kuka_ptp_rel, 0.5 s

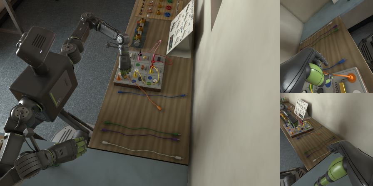R joints 72 74 -25 106 -52 97 -163, 322 -279 378, -31 38 -87, 77 64 1, 96, tips 15 -12 123, 21 106 124, 4 106 125, -13 107 122, -28 104 102. L joints 94 103 -95 124 117 -64 -53, 302 346 135, 2 1 -100, -39 92 0, 14, tips 15 -26 124, 15 -67 126, 7 -44 74, -10 -40 66, -21 -39 60. Torso joints 398. Base. Camera 698 -531 1247, -18 56 -81, 94 33 2

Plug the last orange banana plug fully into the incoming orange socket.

L: PTP_REL {A1 -2.82, A2 -6.39, A3 1.08, A4 -2.44, A5 -7.10, A6 7.66, A7 25.33}
